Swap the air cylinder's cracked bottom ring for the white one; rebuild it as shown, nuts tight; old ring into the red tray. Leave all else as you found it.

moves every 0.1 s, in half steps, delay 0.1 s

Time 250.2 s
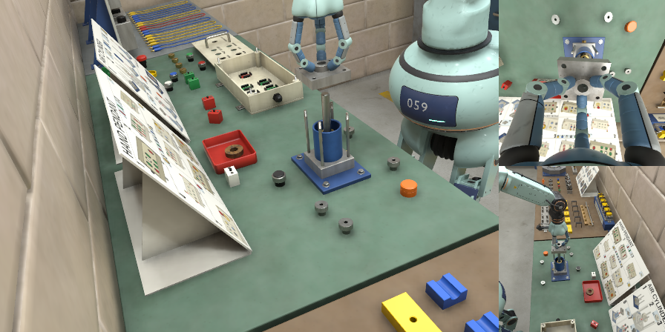C533 R519581442500600500484500401026t500480646i519511646m482510646e580478490

R500506500
Ri482488489m521490489
hold
R500500500
R501506501500496500500
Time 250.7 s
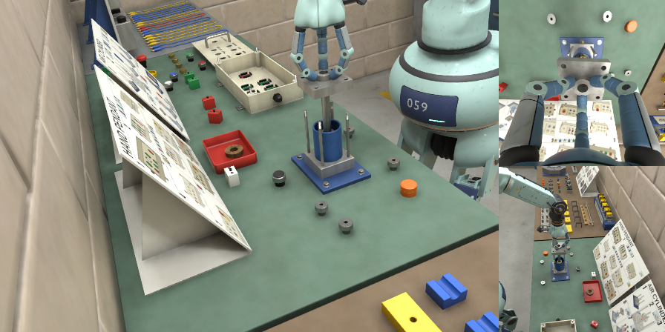C533 R519584441500600499484499401026t500480646i519511646m482511646e579479489

R501514501500490500500
R501522501
R500530500
R500540500
R500546500
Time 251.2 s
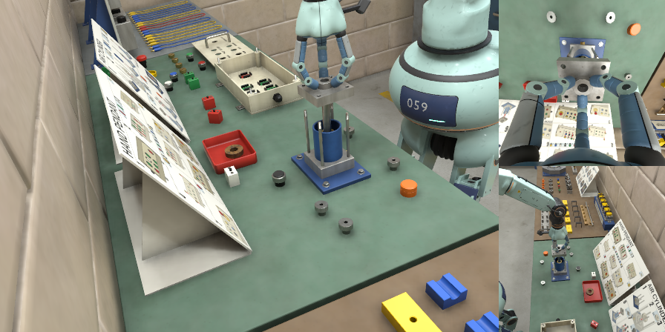C533 R520590442500600499488500401026t500480646i519511646m482511646e577480487

R500540500
R501528501t500515493i480489489m520490489
R500528500
R500536500
R500534500
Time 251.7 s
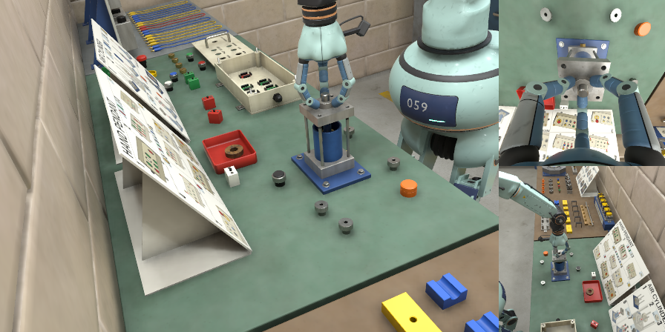C533 R519600442500600499488499401026t500480646i519511646m482511646e572482484

R500524500
R501512501
hold
hold
hold
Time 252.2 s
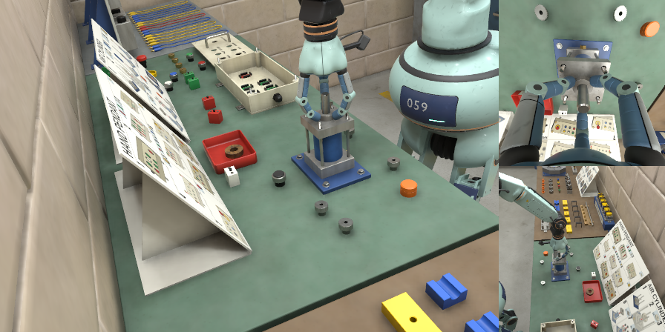C533 R519606442500600499488499401026t500480646i519511646m482511646e570484482

R500500500500498500500t500507497i490494495m510495495
Rt500501500i499500500m501500500
Rt500498500i502501500m498501500
Rt500496500i504502500m497502500
R500498500t500492500i506503500m494503500
R500492500t500492500i506503500m494503500
